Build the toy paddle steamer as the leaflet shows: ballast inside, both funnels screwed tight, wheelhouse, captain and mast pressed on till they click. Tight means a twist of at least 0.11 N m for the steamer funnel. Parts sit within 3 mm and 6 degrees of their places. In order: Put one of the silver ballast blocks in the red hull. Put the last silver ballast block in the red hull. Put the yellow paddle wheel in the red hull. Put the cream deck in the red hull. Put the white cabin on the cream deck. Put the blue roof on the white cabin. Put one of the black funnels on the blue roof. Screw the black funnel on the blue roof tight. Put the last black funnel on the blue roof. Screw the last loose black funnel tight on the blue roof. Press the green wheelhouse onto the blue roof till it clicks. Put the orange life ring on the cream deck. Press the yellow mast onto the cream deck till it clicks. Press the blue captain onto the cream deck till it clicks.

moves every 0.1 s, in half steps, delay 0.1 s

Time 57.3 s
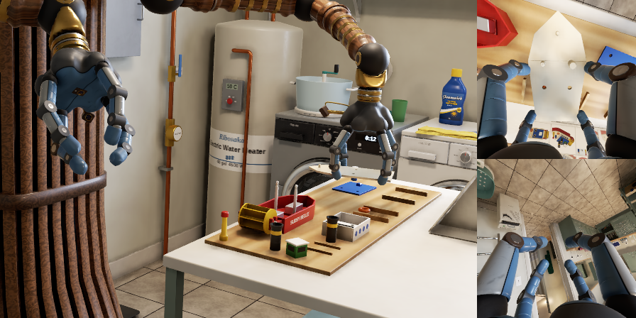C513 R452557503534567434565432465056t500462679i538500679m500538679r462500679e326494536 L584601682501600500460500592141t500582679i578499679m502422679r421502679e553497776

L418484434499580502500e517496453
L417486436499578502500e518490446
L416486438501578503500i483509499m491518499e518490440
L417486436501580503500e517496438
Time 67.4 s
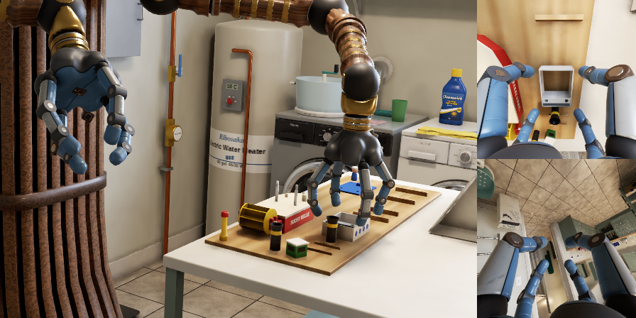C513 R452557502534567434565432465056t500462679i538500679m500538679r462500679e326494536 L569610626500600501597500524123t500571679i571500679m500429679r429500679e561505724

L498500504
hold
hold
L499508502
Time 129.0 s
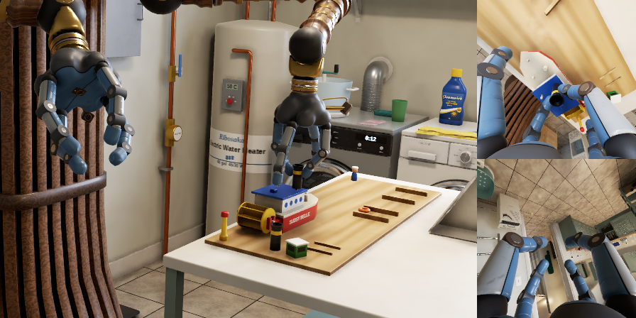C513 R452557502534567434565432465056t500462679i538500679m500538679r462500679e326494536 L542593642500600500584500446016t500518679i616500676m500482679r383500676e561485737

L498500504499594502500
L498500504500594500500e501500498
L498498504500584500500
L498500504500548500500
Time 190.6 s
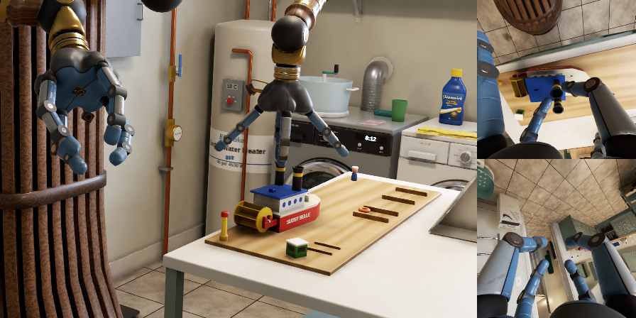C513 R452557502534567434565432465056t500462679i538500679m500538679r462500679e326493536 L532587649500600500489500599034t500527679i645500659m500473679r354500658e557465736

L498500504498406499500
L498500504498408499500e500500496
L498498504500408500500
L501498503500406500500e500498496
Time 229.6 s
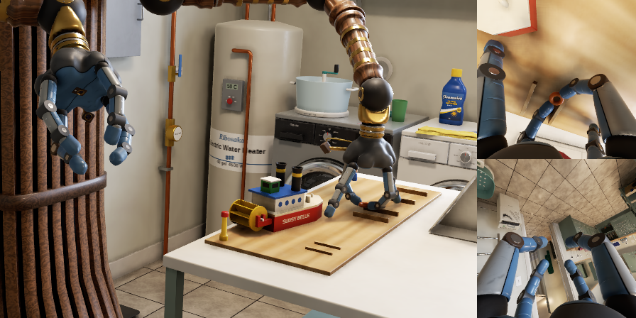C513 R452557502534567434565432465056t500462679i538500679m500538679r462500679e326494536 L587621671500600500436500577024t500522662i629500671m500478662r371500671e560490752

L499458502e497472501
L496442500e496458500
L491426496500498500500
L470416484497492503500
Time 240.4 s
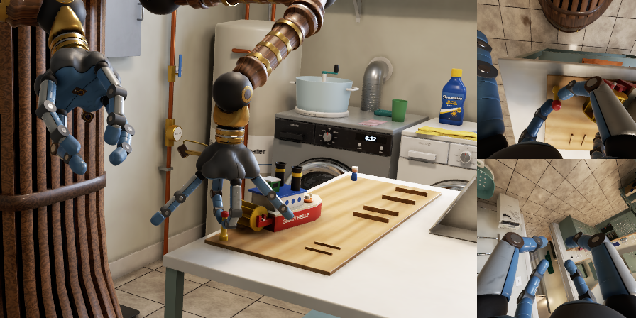C513 R452557502534567434565432465056t500462679i538500679m500538679r462500679e326494536 L501616603499600500468499595013t500516663i646500658m500484663r354500658e547490679

Lt500495500m500506499
Lt500498498m500503497
L500500504t500496495i497500503m500508493r503500503
Lt500493492i493500506m500513488r507500506
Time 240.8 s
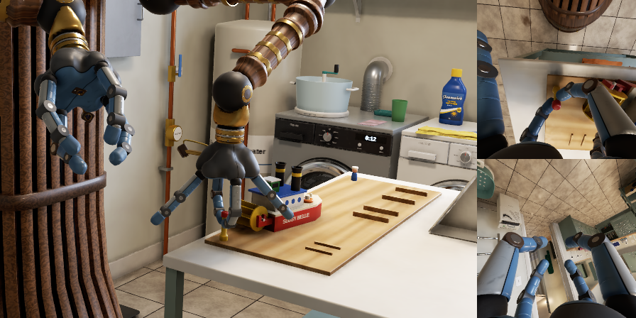C513 R452557502534567434565432465056t500462679i538500679m500538679r462500679e326494536 L501616603499600500468499595007t500513663i646500658m500487664r354500658e547490679

Lt500492493i491500508m500513489r509500508
L499498502i492500507m500513491r508500507
Lt500493495i492500506r508500506
Li492500506r508500506
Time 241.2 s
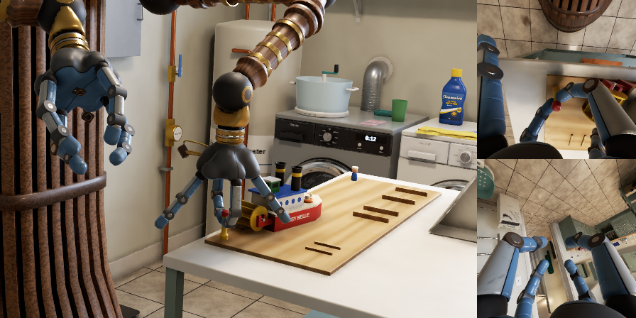C513 R452557502534567434565432465056t500462679i538500679m500538679r462500679e326494536 L501616603499600500468499595005t500512661i637500666m500488662r363500666e547490679

Li494500504r506500504
Lt500492495i495500503r505500503
hold
Li496500502r504500502
Li495500503r505500503
Li494500503r506500503
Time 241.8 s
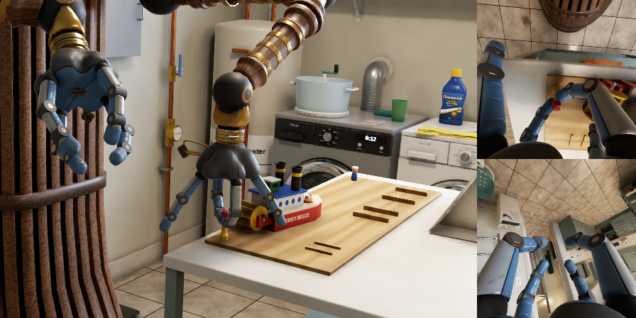C513 R452557502534567434565432465056t500462679i538500679m500538679r462500679e326494536 L501616603499600500468499595005t500512662i628500671m500488662r372500671e547490679

hold
hold
Li496500502r504500502
L498488504
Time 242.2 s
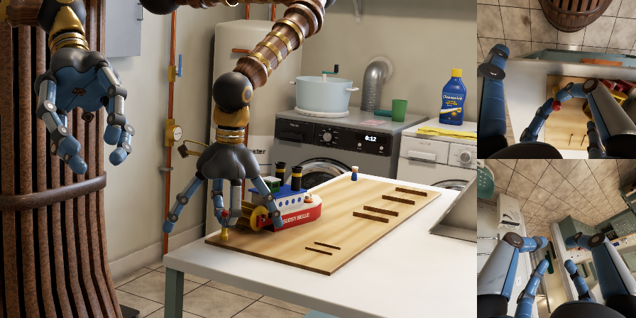C513 R452557502534567434565432465056t500462679i538500679m500538679r462500679e326494536 L501616603499600500468499595005t500512662i621500675m500488662r379500675e547490679

L498470504
L501446503i497500501r503500501e498464504
L502428505500498500500e500450511
L511416518500490500500e507444529
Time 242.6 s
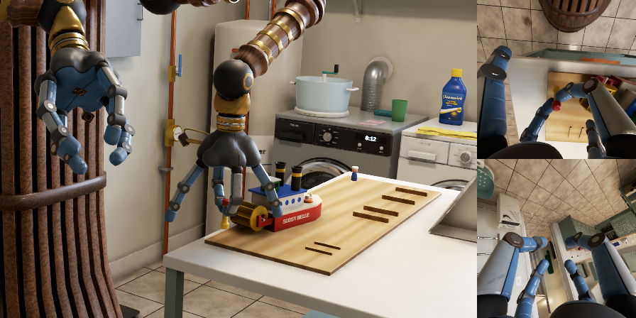C513 R452557502534567434565432465056t500462679i538500679m500538679r462500679e326494536 L501608603499600500468500595005t500512662i617500677m500488662r383500677e547485680

L531410538500480500500e515438555
L550416560500468500500e520438577
L563430574502460501500e522446591
L570444582502456501500e518450596
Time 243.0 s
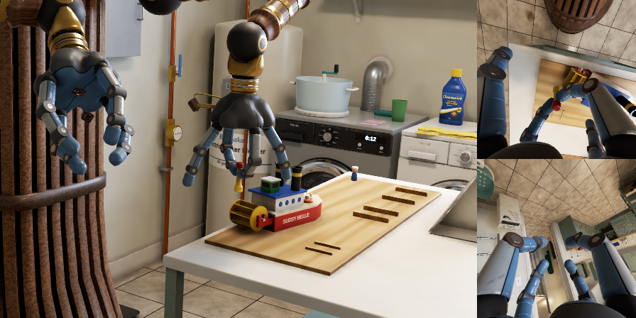C513 R452557502534567434565432465056t500462679i538500679m500538679r462500679e326494536 L507592611500600500454500589005t500512662i616500677m500488662r384500677e550471692

L572458587502452501500e515454599
L573468590502450501500e521488610
L576476589500450500500e527524626
L579486593500450500500e521536628
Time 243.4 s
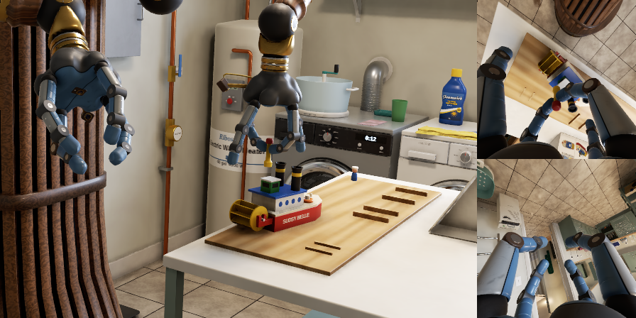C513 R452557502534567434565432465056t500462679i538500679m500538679r462500679e326494536 L525581631500600500423500564005t500512662i616500677m500488662r384500677e554462716

L578494594502448501500
L577506592503448499500
L574520588501450498500e493504583
L566538578501458498500e496512568
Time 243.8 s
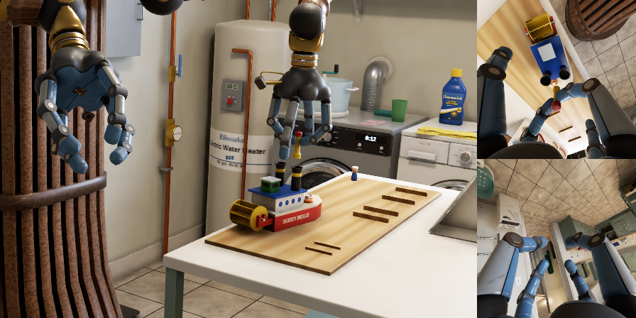C513 R452557503534567434565432465056t500462679i538500679m500538679r462500679e326494536 L541580649500600500406500533005t500512662i616500677m500488662r384500677e556465743

L551560562500468500500e501530542
L531572538500480500500
L514570517501490498500
L502558505501498498500
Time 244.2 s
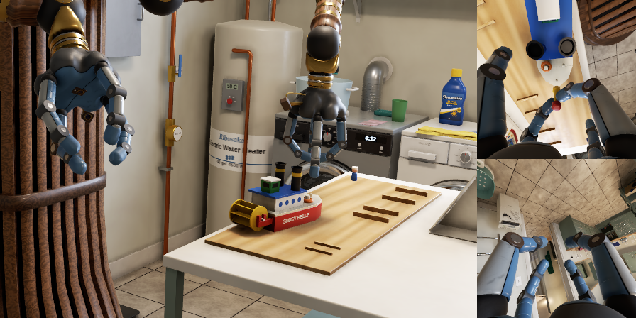C513 R452557503534567434565432465056t500462679i538500679m500538679r462500679e326494536 L553594662499600499400499507005t500512662i616500677m500488662r384500677e556471754

L497544501
L497526503e505514489
hold
L499500502
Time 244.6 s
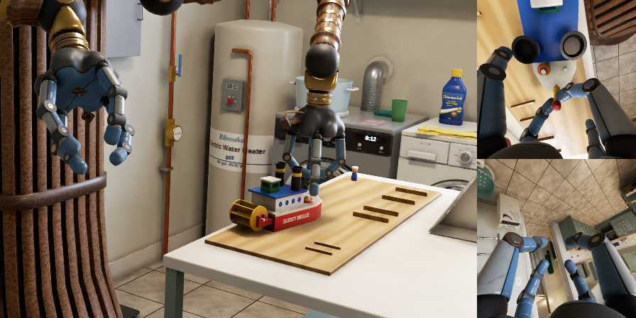C513 R452557502534567434565432465056t500462679i538500679m500538679r462500679e326494536 L552603662500600500400500507005t500512662i616500677m500488662r384500677e558478752

hold
hold
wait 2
L497500501
L497502501500502500500
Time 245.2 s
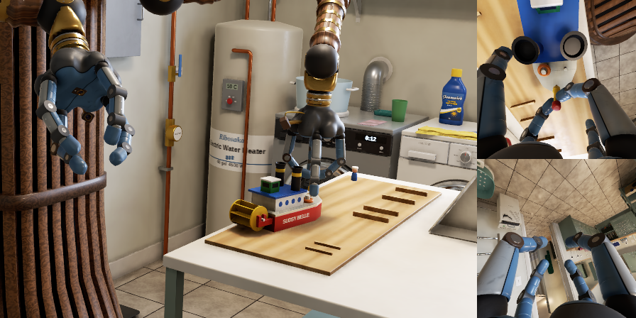C513 R452557502534567434565432465056t500462679i538500679m500538679r462500679e326494536 L552603662500600500400500507005t500512662i616500677m500488662r384500677e558478752

L499506502
L501508503
L498508504
L498508504
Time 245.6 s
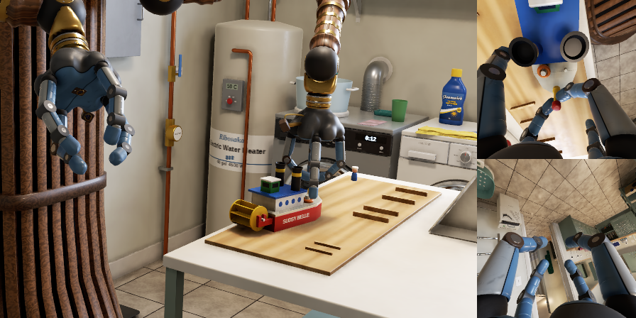C513 R452557502534567434565432465056t500462679i538500679m500538679r462500679e326494536 L552604662500600500400500508005t500512662i616500677m500488662r384500677e558479751

L499510502
L499510502
L499508502
L498506504
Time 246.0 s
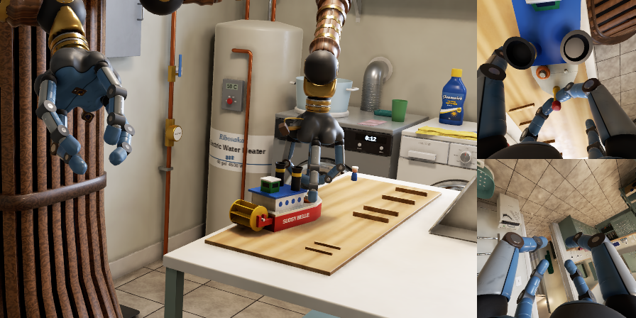C513 R452557502534567434565432465056t500462679i538500679m500538679r462500679e326494536 L552607662500600500400500508005t500512662i616500677m500488662r384500677e559481751

Lt500492494i499500500m499512491r501500500
hold
L499500502
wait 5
Lt500496497m499506496
L499498502t500499500m500501500
Lt500501500m500499500
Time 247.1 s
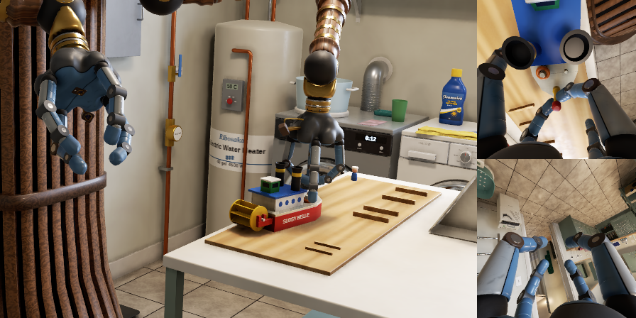C513 R452557502534567434565432465056t500462679i538500679m500538679r462500679e326494536 L552607662500600500400500508005t500512662i615500677m500487662r385500677e559481751

Lt500502500m500499500
Lt500502499m500498499
Lt500503499m500497499
Lt500509500i513500494m500491500r487500494
Lt500508501i517500491m500492501r483500491
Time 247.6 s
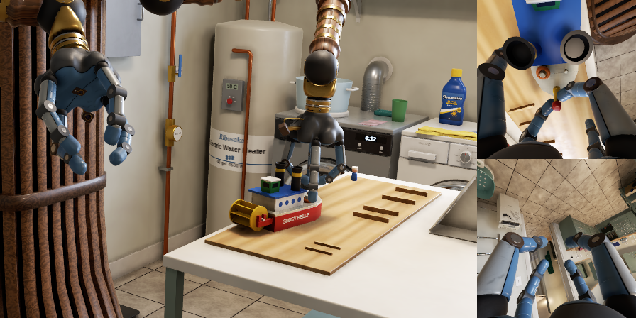C513 R452557502534567434565432465056t500462679i538500679m500538679r462500679e326494536 L552607662500600500400500508010t500514662i615500677m500485662r385500677e559481751

Li517500490m500495501r483500490
Li516500489r484500489
Li514500490r486500490
Li510500492r490500492
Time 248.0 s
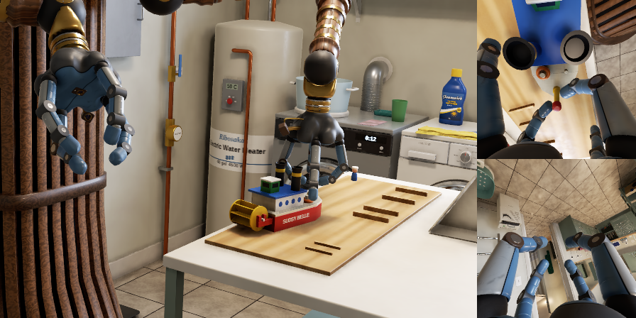C513 R452557502534567434565432465056t500462679i538500679m500538679r462500679e326494536 L552607662500600500400500508025t500523662i632500668m500478663r368500668e559481751

Li506500495r494500495
hold
L498486504
L498466504i501500499r499500499
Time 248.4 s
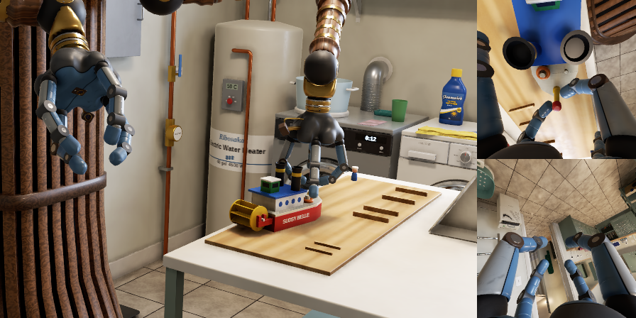C513 R452557502534567434565432465056t500462679i538500679m500538679r462500679e326494536 L552607662500600500400500508025t500523663i645500658m500478663r355500658e559481751

L498452504
L499448502
L499460502e495474502
L500482504
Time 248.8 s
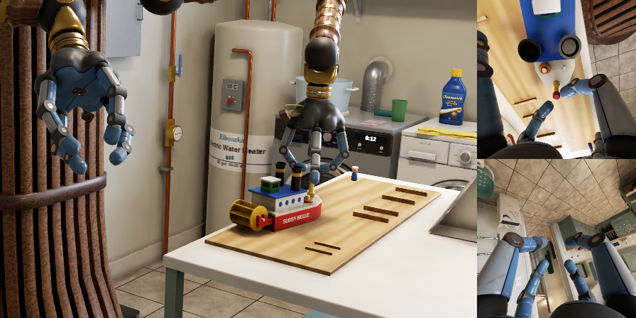C513 R452557502534567434565432465056t500462679i538500679m500538679r462500679e326494536 L552597662500600500400500508025t500523663i646500658m500478663r355500658e557476753

L501496503
hold
hold
hold
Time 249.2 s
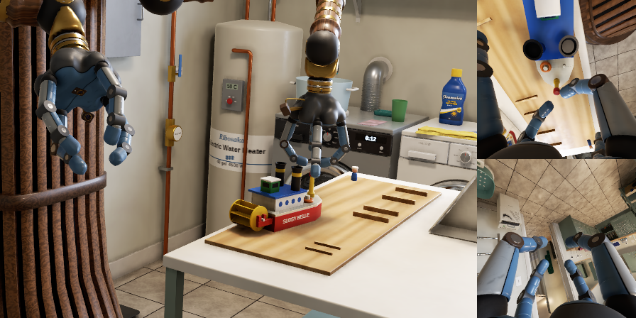C513 R452557502534567434565432465056t500462679i538500679m500538679r462500679e326494536 L552595662500600500400500508025t500523663i646500658m500478663r354500658e557473753

Lt500501501m500499501
Lt500511508m500489508
Lt500533517m500466517
Lt500563518m500433518
Lt500568509m500428509
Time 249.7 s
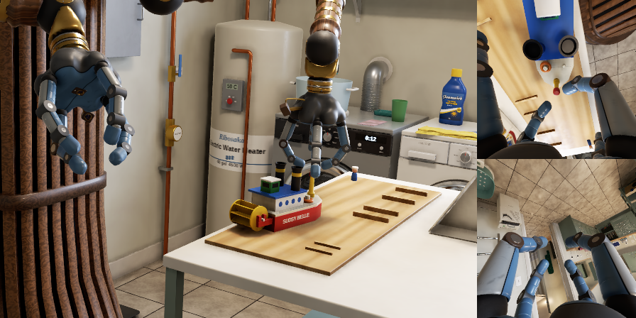C513 R452557502534567434565432465056t500462679i538500679m500538679r462500679e326494536 L552595662500600500400500508049t500535671i646500658m500466671r354500658e557473753

Lt500552499
Lt500528496m500472495
Lt500511497
hold
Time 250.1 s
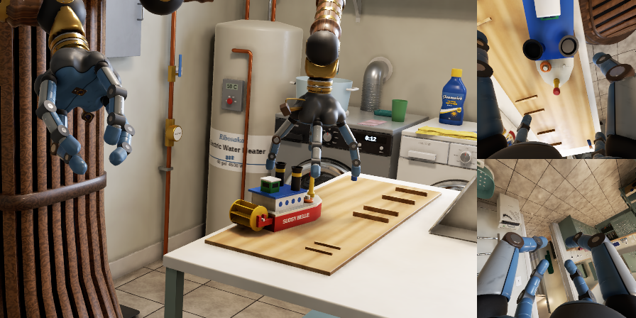C513 R452557502534567434565432465056t500462679i538500679m500538679r462500679e326494536 L552595662500600500400500508190t500606680i646500658m500396681r354500658e557473753

Lt500502499
Lt500501500
L498496504t500493500m500502500
L501482507500498500500t500486501m500508500
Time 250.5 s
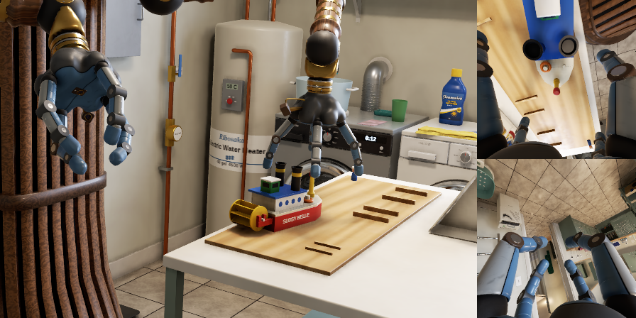C513 R452557502534567434565432465056t500462679i538500679m500538679r462500679e326494536 L552595662500600500400500508195t500610679i646500658m500391679r354500658e557473753

L506468516500496500500t500488500m500511500
L518472543498490499500t500491500m500511500e485474544
L531484573498484499500t500495499m500510499e479480567
L543496599498478499500t500495500m500510500e472488586
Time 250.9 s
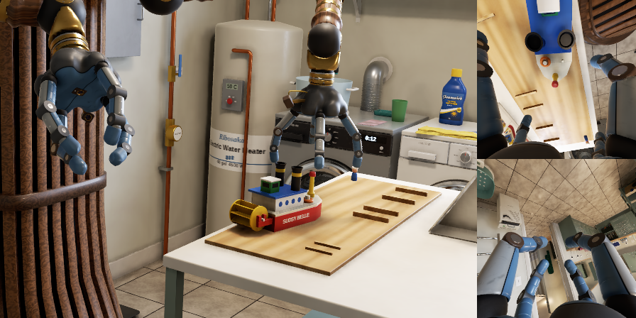C513 R452557502534567434565432465056t500462679i538500679m500538679r462500679e326494536 L553591664500600500400500506177t500597679i646500657m500401679r354500658e555469758

L549504610496474498500t500495500m500511500e465492592
L549510614496472498500t500494500m500512500e461498592
L549512614498472499500t500493500m500511500e460500585
L550514613498474499500t500492500m500511500e459506580
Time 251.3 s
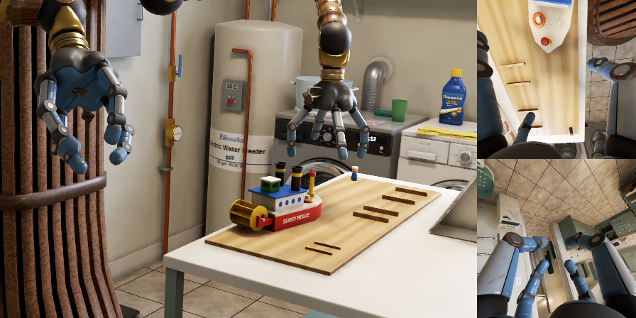C513 R452557503534567434565432465056t500462679i538500679m500538679r462500679e326494536 L565591689502600498401501485155t500590679i646500657m500415679r354500658e547467779

L548516612498474499500t500492500m500512500e459512576
L548520612496472498500t500492500m500512500e458512569
L548520612497472497500t500492500m500512500e459514561
L548522612499474497500t500492500m500512500e461518557
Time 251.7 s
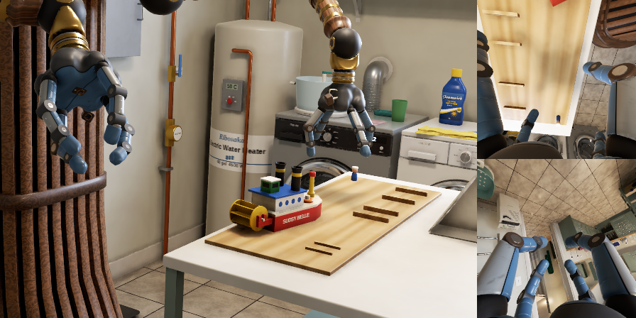C513 R452557503534567434565432465056t500462679i538500679m500538679r462500679e326494536 L576595714502600496406501465131t500580679i646500657m500429679r354500658e537469797

L547524609498474499500t500492500m500512500e464522550
L546526602496476498500t500491500m500512500e467524544
L541526593496478498500t500489500m500513500e473526536
L533526578498482499500t500488500m500513500e481526527
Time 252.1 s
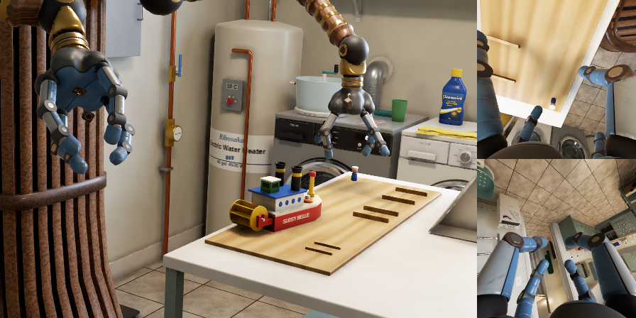C513 R452557503534567434565432465056t500462679i538500679m500538679r462500679e326494536 L587600737504600494415500447107t500570679i646500657m500443679r354500658e528473809

L526526564501486498500t500488500m500513500e487524518
L518524543501488498500t500488500m500513500e496522509
L510522526t500488500m500513500e500520504
L505512513501498498500t500488500m500513500e502510501
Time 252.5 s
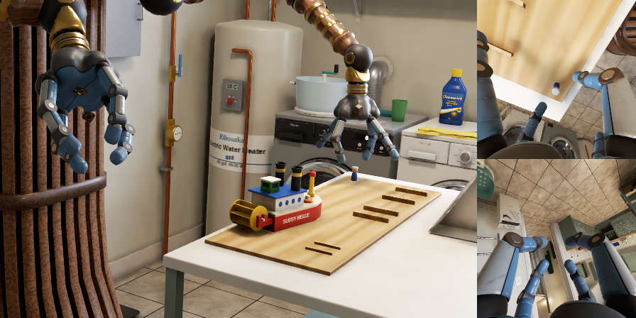C513 R452557503534567434565432465056t500462679i538500679m500538679r462500679e326494536 L593606751505600493421500438080t500556679i646500657m500456679r354500658e525479814

Lt500488500m500513500e503502497
Lt500487500m500507499
Lt500487500m500506499
Lt500487500
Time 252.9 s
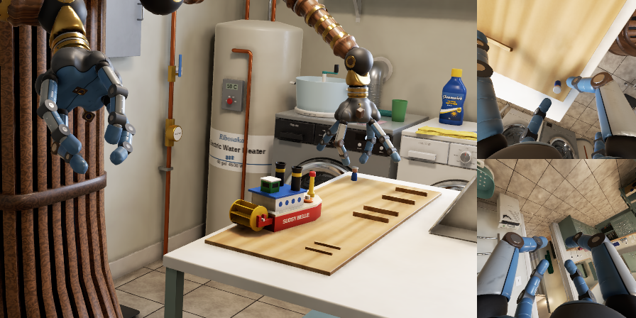C513 R452557503534567434565432465056t500462679i538500679m500538679r462500679e326494536 L594608753505600493423500437047t500539679i646500657m500472680r354500658e525480814

Lt500499499m500504499
Lt500496497i497500503m500510496r503500503
Lt500496500i501500500m500500501r499500500
Lt500493499i498500502m500505498r502500501
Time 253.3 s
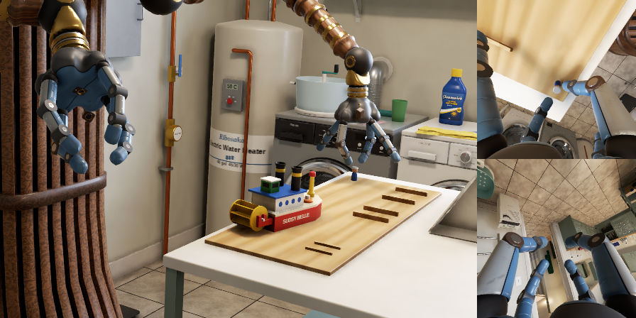C513 R452557503534567434565432465056t500462679i538500679m500538679r462500679e326494536 L594608753505600494423500437033t500530678i645500658m500477678r355500658e525480814

Lt500490497i495500504m500509495r505500504
L496498498t500499501i500500499m500497501r499500499
Li505500496r495500496
Li509500492m500491504r495500496
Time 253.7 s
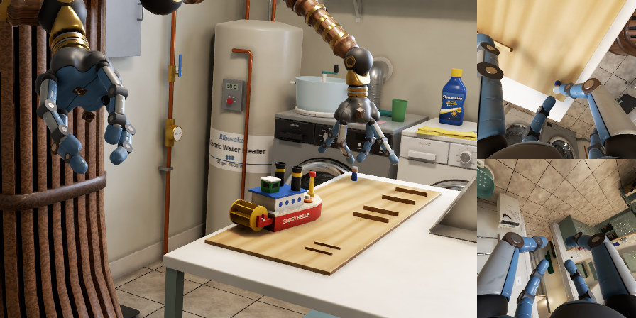C513 R452557503534567434565432465056t500462679i538500679m500538679r462500679e326494536 L594608753505600494423500437017t500521676i639500664m500484675r362500664e525480814

Lr495500496
Li504500496
hold
L497504501
